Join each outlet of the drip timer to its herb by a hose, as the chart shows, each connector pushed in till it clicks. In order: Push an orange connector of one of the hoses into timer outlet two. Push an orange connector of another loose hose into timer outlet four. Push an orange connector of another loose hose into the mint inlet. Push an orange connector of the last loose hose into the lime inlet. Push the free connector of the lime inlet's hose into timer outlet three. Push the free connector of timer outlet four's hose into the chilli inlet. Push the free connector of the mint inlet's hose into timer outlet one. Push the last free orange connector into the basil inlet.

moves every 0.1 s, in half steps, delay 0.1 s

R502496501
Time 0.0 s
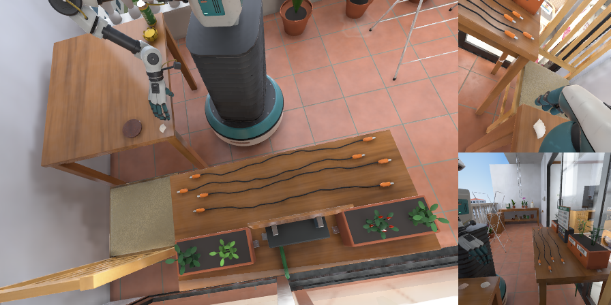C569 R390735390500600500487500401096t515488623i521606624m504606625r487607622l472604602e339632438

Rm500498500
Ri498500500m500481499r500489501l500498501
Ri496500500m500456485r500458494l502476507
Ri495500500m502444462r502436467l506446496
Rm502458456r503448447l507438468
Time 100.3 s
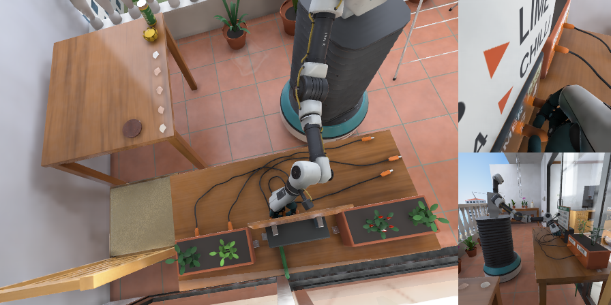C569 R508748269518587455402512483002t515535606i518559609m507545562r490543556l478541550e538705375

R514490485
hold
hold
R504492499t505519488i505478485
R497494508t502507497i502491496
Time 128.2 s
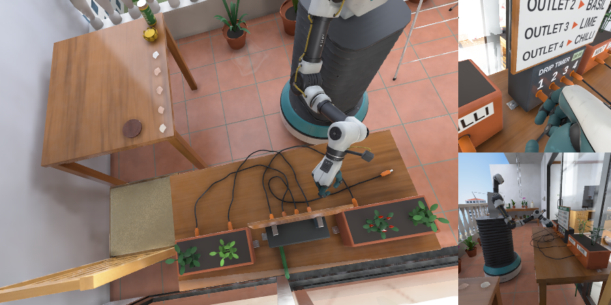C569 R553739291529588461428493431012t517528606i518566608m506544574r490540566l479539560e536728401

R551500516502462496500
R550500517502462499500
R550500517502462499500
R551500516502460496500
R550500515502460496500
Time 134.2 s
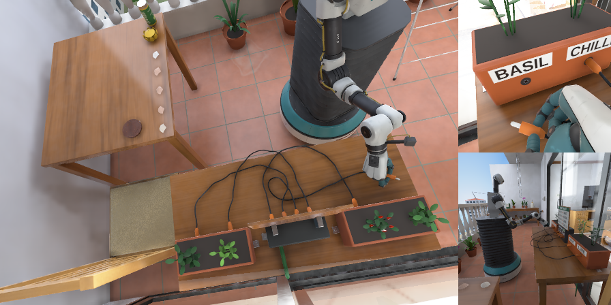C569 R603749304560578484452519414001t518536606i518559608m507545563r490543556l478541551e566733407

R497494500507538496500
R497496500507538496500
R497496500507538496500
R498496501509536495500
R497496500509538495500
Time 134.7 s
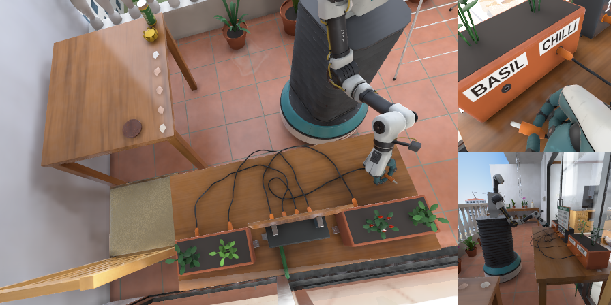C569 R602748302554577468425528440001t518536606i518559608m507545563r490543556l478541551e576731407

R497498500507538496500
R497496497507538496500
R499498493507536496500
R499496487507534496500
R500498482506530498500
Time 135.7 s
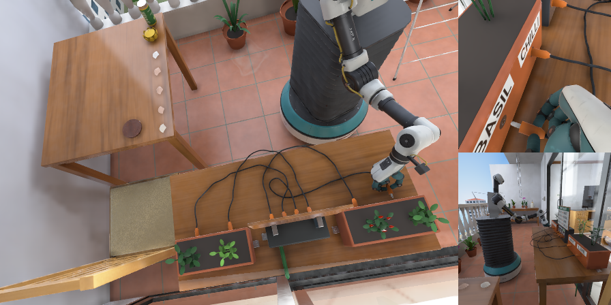C569 R602749291538579453408535485001t518536606i518559608m507545563r490543556l478541551e585720395

R500496503499500498500
R501496504
Rt503524483i506474479
hold
R501496502
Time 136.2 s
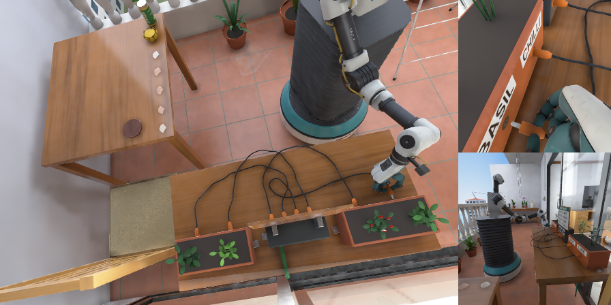C569 R602749291539579453408536485001t517536606i518559608m507545563r490543556l478541551e585720394

hold
hold
R503496500504498502500
R503494497510494502500
R503494495
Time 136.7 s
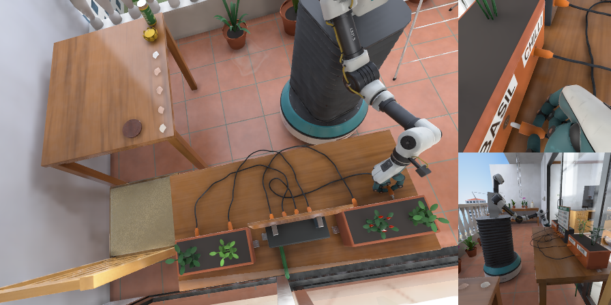C569 R602749291539580455408536484001t517536606i518559608m507545563r490543556l478541551e585719393

R503494495503498500500
R502496496
R502494493
R503494492
R504494489
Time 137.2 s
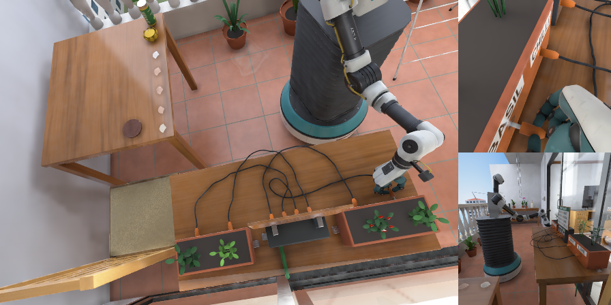C569 R603749289539582458408536484001t516536606i518559608m507545563r490543556l478541551e585717390

R504494489
hold
hold
R503494497
R502492506
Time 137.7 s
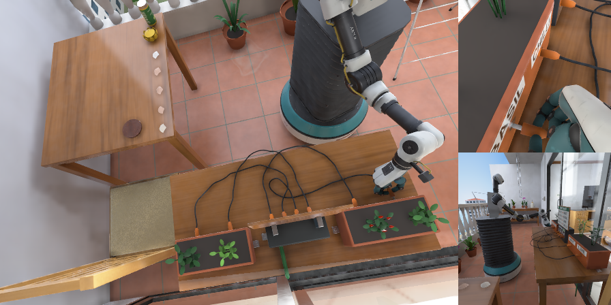C569 R602749289539582458408536484001t515536606i518559608m507545563r490543556l478541551e585716389

R502492511
R500494516
R499496514
hold
hold
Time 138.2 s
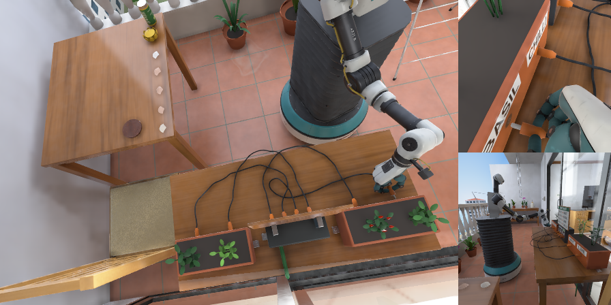C569 R602749291540581458408536484001t516536606i519559608m507545563r490543556l478541551e585718392

hold
hold
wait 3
R500498500500508500500
R499500498498514501500
R500498497498512501500
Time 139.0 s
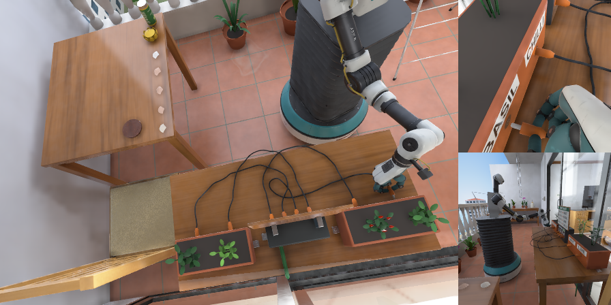C569 R602749291538582456408536487001t516536606i519559608m507545563r490543556l478541551e585717391

R502496493
R502494493
R502496493
R502494493
R502492493
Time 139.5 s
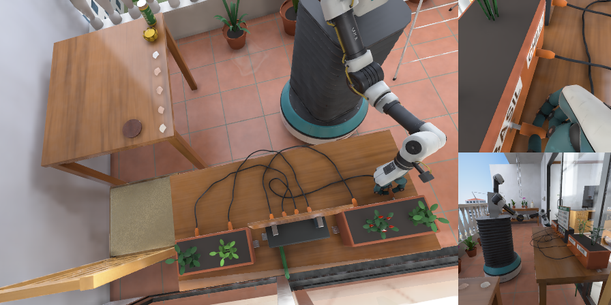C569 R602749289536582455407536491001t516536606i519559608m507545563r490543556l478541551e586715389

R503492495t506524483
hold
hold
hold
R504488489
R505484482
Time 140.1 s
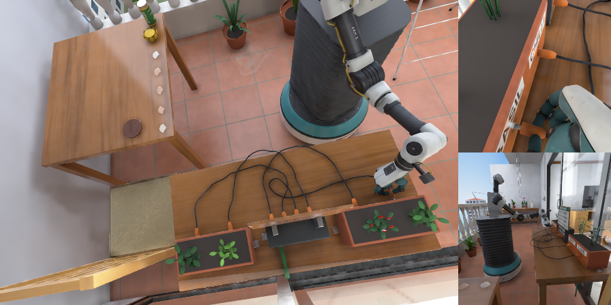C569 R602749288536582455407536491001t516536606i519559608m507545563r490543556l478541551e587714389

R507484481
R507484478
R509484476t506524482i506475481
R509486476
R507486481t506525482i506473480
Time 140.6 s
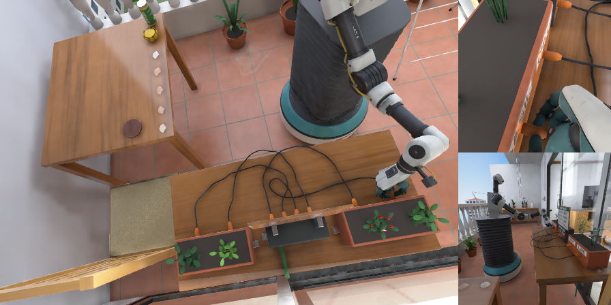C569 R603749285535582455407535492001t515536605i518559608m507545563r490543556l478541551e588711386

R507486481
hold
hold
hold
R500490497t508521486i506474482m500500501r500500501
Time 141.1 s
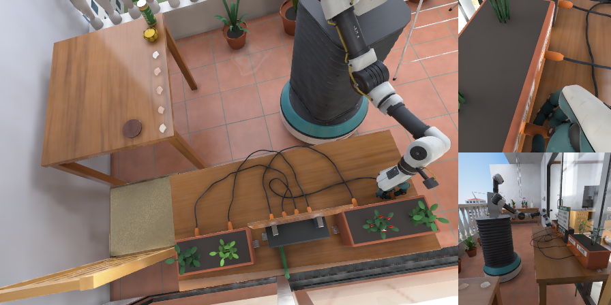C569 R603749285535582455407536492000t512538604i518560608m507545563r490543556l478541551e588710385

R497494508t507510496i503485491m500499505r500499502l500499501
R496494511t505497501i500500498m500498508r500498505l501498506
Rt504491502i499506500m500500506r500498509l501498507
Rt503490501i498507499m500500506
Rt501492501i498506500m500500505l500500504
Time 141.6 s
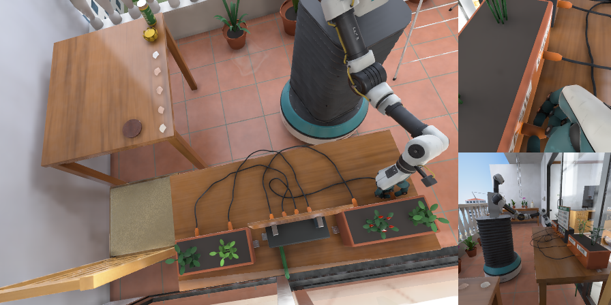C569 R603748285536581454407536491007t517532606i518563608m507544570r490541563l479539557e587712387

Rt500498500i499502500l500500502
hold
R498492504i500499500
R495472512
R491448526r500499500
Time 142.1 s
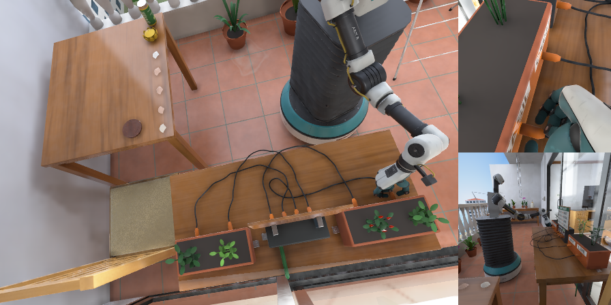C569 R602746287536581454407536491012t518528606i517566608m507543574r490541566l479539560e587713387

R489438542
R491438553
R494442563
R495444571
R494444575
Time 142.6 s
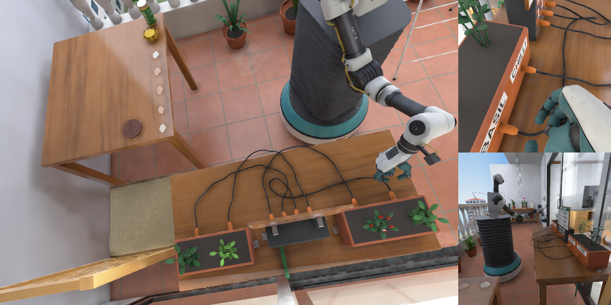C569 R600732299536581454407536490012t518528606i517566608m507543574r490540566l479539560e587718393

R494446569
R497466545
R500486518
hold
hold
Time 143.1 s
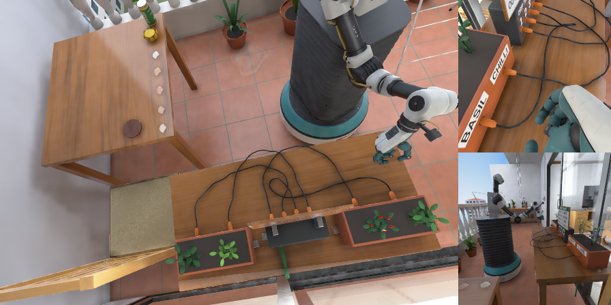C569 R599724310536581454407536490012t518528606i517566608m507543574r490540566l479539560e590721399

hold
hold
hold
hold
hold
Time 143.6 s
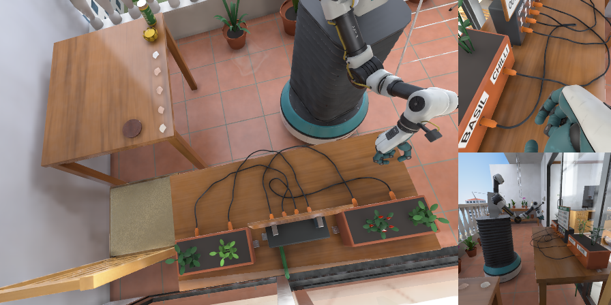C569 R599724310536581454407536490012t518528606i517566608m507543574r490540566l479539560e590721399

hold
hold
hold
hold
hold
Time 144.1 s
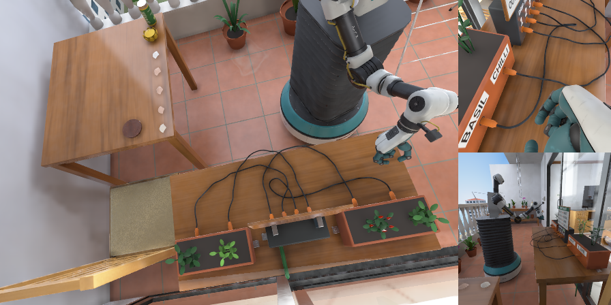C569 R599724310536581454407536490012t518528606i517566608m507543574r490540566l479539560e590721399

done
